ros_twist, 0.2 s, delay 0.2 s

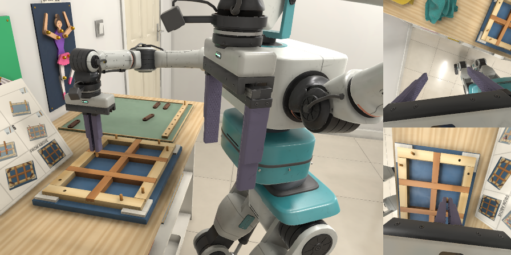R 512 -149 106, -1 0 -100, 88 -48 -1, 7. L 300 322 313, 0 0 -100, 0 -100 0, 128. Base. Camera 467 687 537, -26 -87 -41, -96 28 3

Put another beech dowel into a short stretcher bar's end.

right_twist: {linear: {x: 0.135, y: 0.165, z: -0.015}, angular: {x: 0.00, y: 0.01, z: 0.15}}
right_gripper: {position: 0.000}
left_twist: {linear: {x: 0.000, y: 0.000, z: 0.000}, angular: {x: 0.00, y: 0.00, z: 0.00}}
left_gripper: {position: 0.128}
cmd_vel: {linear: {x: 0.000, y: 0.000}, angular: {z: 0.00}}
